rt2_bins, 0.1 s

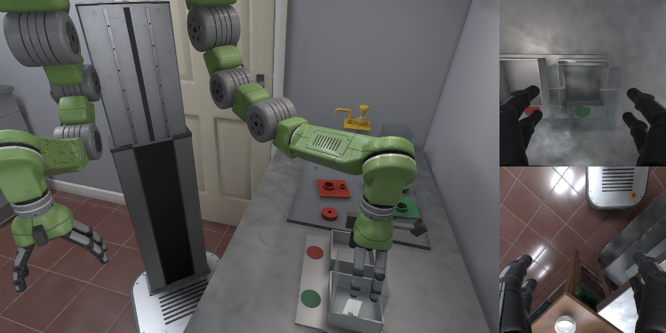R 373 -266 972, 0 0 -100, 0 100 0, 126, tips 18 -74 147, 18 74 147, -18 74 147, -18 -74 147. L 639 292 949, 1 1 -100, 75 -67 0, 114, tips 18 65 147, 18 -65 147, -18 -65 147, -18 65 147. Base. Camera 917 -104 1454, -77 37 -52, 44 90 -1

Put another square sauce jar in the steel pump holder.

0 128 128 128 128 128 128 0 128 128 128 128 128 128 128 128 128 128 128 128 128 128 128 128 128 128 24 128 128 128 128 128 128 128 128 128 128 128 128 128 128 128
